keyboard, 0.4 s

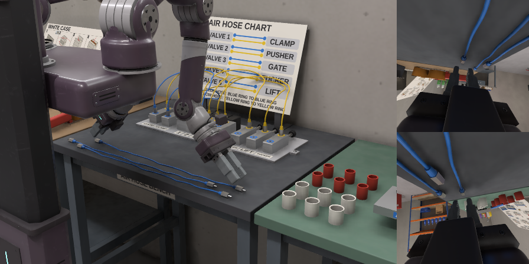R 89 577 1234, 56 68 -47, 65 -1 76, 20. L -340 576 1599, -56 69 46, -64 -1 -77, 20. Base. Camera 621, -1 34 94, 100 2 0

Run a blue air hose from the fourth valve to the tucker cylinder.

R> d1 f22 w2 L> f22 w1
